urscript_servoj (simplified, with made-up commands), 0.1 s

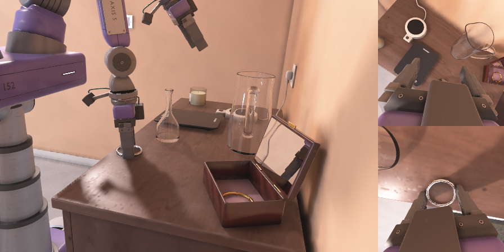R joints -38 69 -19 114 -5 3 12, 369 17 13, 8 3 -100, 39 -92 0, 69. L joints -24 22 -21 125 94 -26 -77, 488 220 275, 52 24 -82, 42 -91 0, 94. Torso joints 327. Camera 681 -634 324, -22 92 -32, 97 25 6
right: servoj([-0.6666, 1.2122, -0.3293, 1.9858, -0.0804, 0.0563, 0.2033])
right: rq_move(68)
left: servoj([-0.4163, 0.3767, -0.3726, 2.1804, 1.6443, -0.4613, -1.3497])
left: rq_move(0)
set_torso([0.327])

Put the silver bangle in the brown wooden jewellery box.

right: servoj([-0.6668, 1.2149, -0.3309, 1.9855, -0.0804, 0.0544, 0.2034])
right: rq_move(82)
left: servoj([-0.4161, 0.3769, -0.3724, 2.1797, 1.6453, -0.4612, -1.3509])
